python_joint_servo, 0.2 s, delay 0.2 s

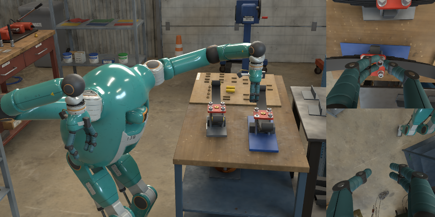R joints 115 136 -63 122 121 -108 -71, 267 -460 233, 0 0 -100, 0 100 0, 40, tips 0 -29 145, 12 28 146, -12 28 146. L joints 106 79 -57 82 -83 107 142, 554 363 171, -1 0 -100, -38 92 0, 6, tips 0 13 145, 12 -9 146, -12 -10 146. Torso joints 384. Base. Camera 1116 -1247 886, -50 76 -41, 84 54 -4
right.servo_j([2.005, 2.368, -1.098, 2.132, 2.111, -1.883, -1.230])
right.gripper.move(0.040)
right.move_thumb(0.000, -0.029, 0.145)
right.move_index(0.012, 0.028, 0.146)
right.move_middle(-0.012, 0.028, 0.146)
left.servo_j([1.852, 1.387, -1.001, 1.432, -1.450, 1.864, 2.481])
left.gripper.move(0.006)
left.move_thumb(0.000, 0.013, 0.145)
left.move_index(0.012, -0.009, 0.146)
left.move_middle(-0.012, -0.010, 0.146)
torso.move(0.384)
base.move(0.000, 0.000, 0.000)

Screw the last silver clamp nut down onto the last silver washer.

right.servo_j([2.006, 2.369, -1.099, 2.132, 2.112, -1.882, -1.231])
right.gripper.move(0.041)
right.move_middle(-0.012, 0.027, 0.146)
left.servo_j([1.939, 1.256, -1.133, 1.336, -1.466, 1.798, 2.966])
left.gripper.move(0.000)
left.move_thumb(0.000, 0.000, 0.140)
left.move_index(0.012, 0.001, 0.142)
left.move_middle(-0.012, -0.002, 0.143)
